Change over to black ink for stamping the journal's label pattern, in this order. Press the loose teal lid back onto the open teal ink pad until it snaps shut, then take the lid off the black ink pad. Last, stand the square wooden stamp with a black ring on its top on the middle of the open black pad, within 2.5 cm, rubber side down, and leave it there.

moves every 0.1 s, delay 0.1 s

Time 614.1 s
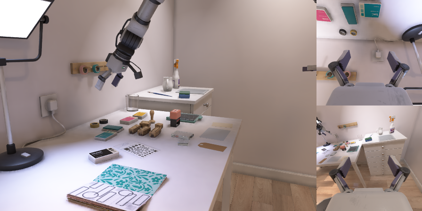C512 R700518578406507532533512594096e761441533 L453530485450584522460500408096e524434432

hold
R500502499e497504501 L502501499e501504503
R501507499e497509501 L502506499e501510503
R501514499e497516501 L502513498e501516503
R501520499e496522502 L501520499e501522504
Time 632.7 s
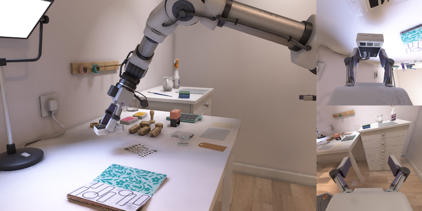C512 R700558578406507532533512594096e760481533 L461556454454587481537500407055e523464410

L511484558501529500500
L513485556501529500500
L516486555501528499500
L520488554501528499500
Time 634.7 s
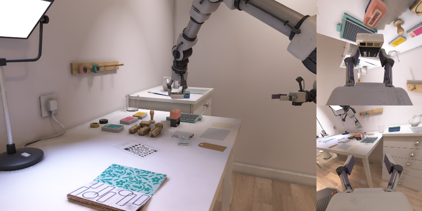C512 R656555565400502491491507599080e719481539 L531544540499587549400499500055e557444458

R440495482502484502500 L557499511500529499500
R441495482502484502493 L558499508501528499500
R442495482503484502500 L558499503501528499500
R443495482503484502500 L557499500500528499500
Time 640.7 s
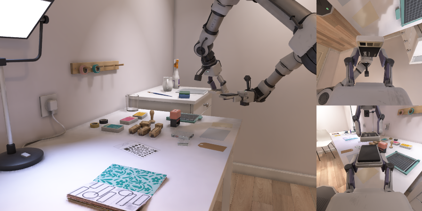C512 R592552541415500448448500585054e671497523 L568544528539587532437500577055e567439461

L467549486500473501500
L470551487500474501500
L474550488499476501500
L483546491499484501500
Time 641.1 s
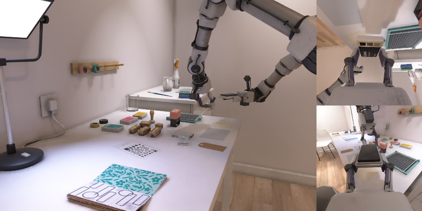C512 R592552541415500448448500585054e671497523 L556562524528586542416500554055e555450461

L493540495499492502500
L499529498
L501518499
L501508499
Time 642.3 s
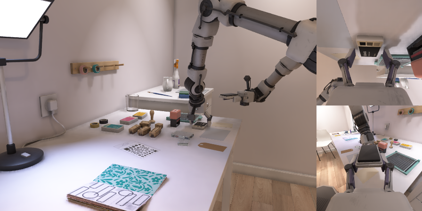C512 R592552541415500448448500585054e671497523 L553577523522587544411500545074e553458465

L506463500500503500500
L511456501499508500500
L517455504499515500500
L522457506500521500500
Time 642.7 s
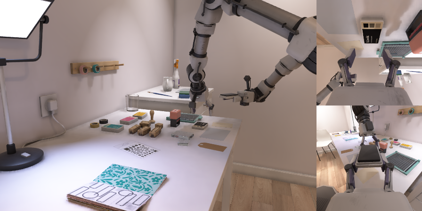C512 R592552541415500448448500585054e671497523 L556560523526587541416500554074e556447459

L524458507500524500500
L526459507500524499500
L529461509500523499500
L533467512500520499500
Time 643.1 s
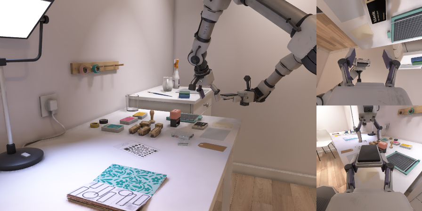C512 R592552541415500448448500585054e671497523 L566544527538587531437500578074e565438460

L536478517500513500500
L536490519500507499500
L530498517
L523500513
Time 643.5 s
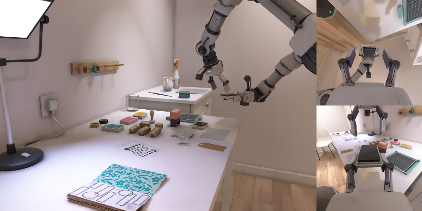C512 R592552541415500448448500585054e671497523 L579539534541588525448500585074e578437466

L513500507
L506499502
hold
L501499499
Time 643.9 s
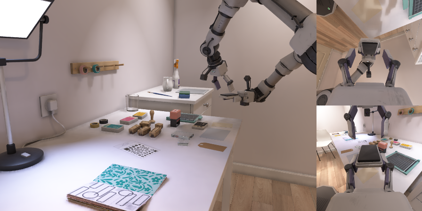C512 R592552541415500448448500585054e671497523 L583539536542587525448500585074e581437468

hold
L504504501
L509512505
L511517507
L510516506
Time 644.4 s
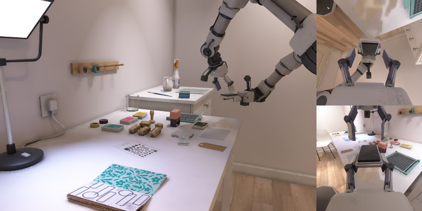C512 R592552541415500448448500585054e671497523 L584542537542587525448501585074e583440471

L507511503501500501500
hold
L502500499500500500460
L501499499500500500460
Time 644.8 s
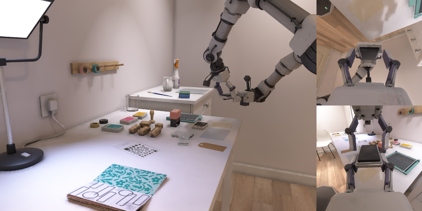C512 R592552541415500448448500585054e671497523 L587546538542587526448500585074e584442473

L501499499500500500460
L501499499500500500460
L501499499500500500490
L501499499500500500490
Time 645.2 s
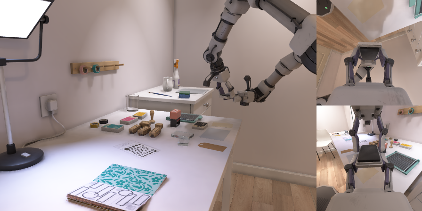C512 R592552541415500448448500585054e671497523 L587546538542587525448500585054e584442473

L501499499500500500490
hold
R501499499500500500521
hold
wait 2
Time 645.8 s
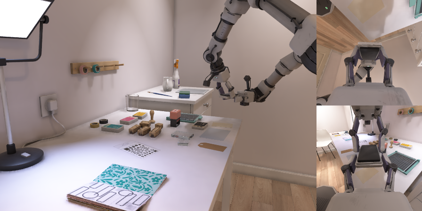C512 R592552541415500448448500585075e671497523 L587546538542587525448500585054e584442473

R507499502 L495498496
R516499508 L484496489
R528498516 L470495483501497500500
R539496523 L456494481500492500500
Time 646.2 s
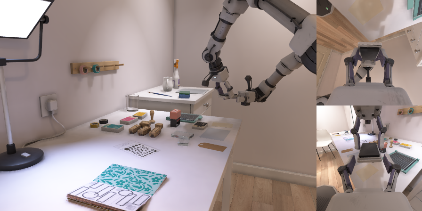C512 R596552544415500448448500585075e674496525 L582545536542587526447500585054e578440469

R546491526500499501508 L448495486500485501500
R548485527 L447497494500478501500
R548481527500500500514 L448498501500473501500
R545478526 L450498503499472501500
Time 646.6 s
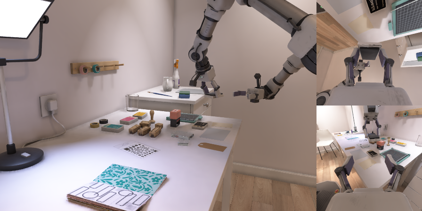C512 R614548555415500448448500585086e686493532 L562544532536587535429500571054e562441459

R538480521500499500504 L450499502499472501500
R528484516 L450499501500471501500
R517490509 L450499498500471501500
R508495503 L450498495500471501500
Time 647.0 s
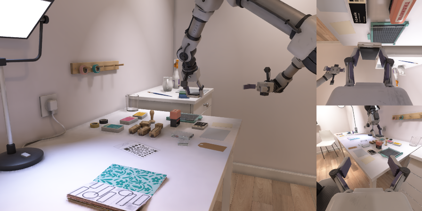C512 R627542563415500448448500585096e695490535 L541544532520587545408501539054e553443453

L451498491500471501500
L452498488500471501500
R501499499 L453498485500471502500
L453498483500470502500
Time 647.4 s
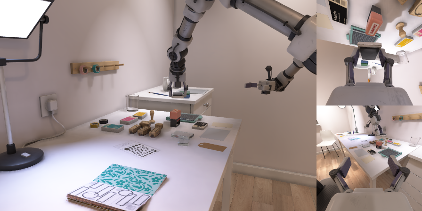C512 R628541564415500447447500585096e695490535 L519544527498587549400501495054e546445446

L454498480500471501500
L456499477500471501500
L457499474500471501500
L460500472500471501500
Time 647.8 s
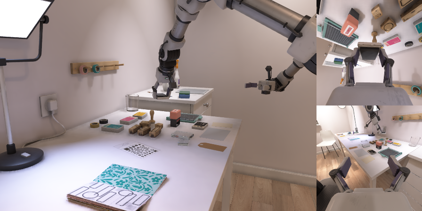C512 R628541564415500447447500585096e695490535 L501545518479587545410501457054e540447439

L461500469499471501500
L463502467499471501500
L465502464499471501500
L467503461500471501500
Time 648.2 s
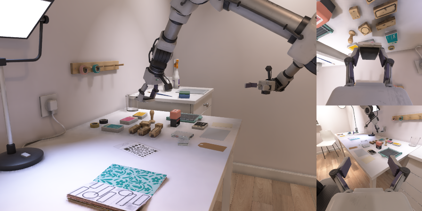C512 R628541564415500447447500585096e695490535 L487546507466587535430501429054e535450432

L470504459500471501500
L472505457500471501500
L475506456499471501500
L477508455499470501500
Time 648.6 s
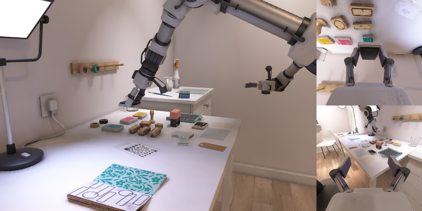C512 R628541564415500447447500585096e695490535 L475548491455587520462501407054e530454424

L480510454499471501500
L483513452499471501500
L487515450499471501500
L490516449499471501500
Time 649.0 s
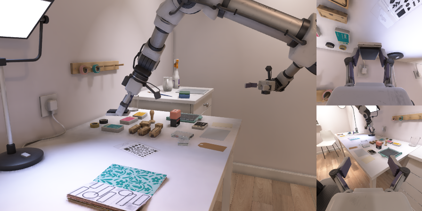C512 R628541564415500447447500585096e695490535 L467554473451587500501501400054e525459417

L492517448499471500500
L494518448499471500500
L495519448499471501500
L495521449499471501500
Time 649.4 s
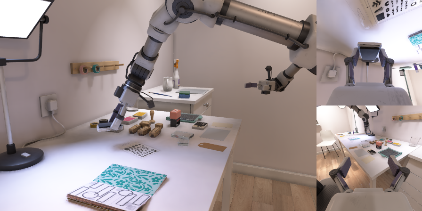C512 R628541564415500447447500585096e695490535 L463561452455587481540500408054e521467408

L497525459500477500500
L498531475500486500500
L500530489499494501500
L501522497
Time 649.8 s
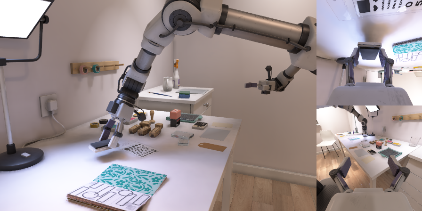C512 R628541563415500447447500585096e695490535 L461573438462587469563500422054e519474410

L502512499
L502504499501500500500
L502500498501500500519
hold
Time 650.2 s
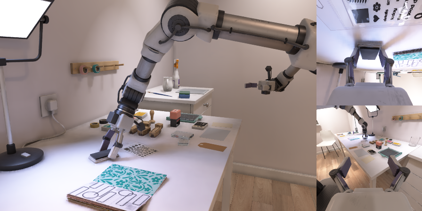C512 R628541564415500447447500585096e695490535 L461578438461587469563500423054e519475412

hold
hold
hold
hold
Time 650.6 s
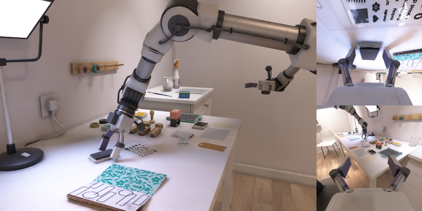C512 R628541564415500447447500585096e695490535 L462579438462587469563500423073e519475412

hold
hold
L501497499
hold
hold
L502498499
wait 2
L502486499
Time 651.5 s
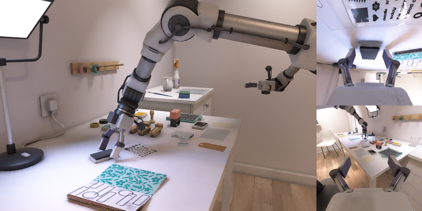C512 R628541564415500447447500585096e695490535 L462578438462587469563500423073e519475412

L502473501500501500496
L504466509500508500500
L507467518499517500493
L509473525499523500500
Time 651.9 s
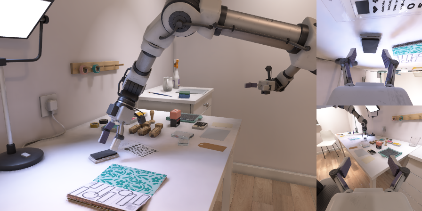C512 R628541564415500447447500585096e695490535 L463567442458587473554500416063e520470405

L510480528500525500492
L510485528501526501500
L509487528501527501500
L510488528500527500500
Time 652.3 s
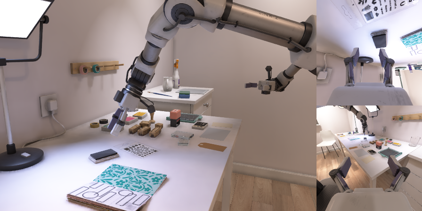C512 R628541564415500447447500585096e695490535 L466561452452587488526500403055e521467401

L510490529500527500500
L510493530501527500500
L510495530501527500500
L510497529501527500500
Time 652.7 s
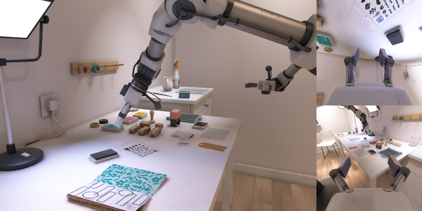C512 R628541564415500447447500585096e695490535 L469558464450587506488500401055e522464402

L511498529501527500500
L511498528501527500500
L511498529501527500500
L511499529501527501500
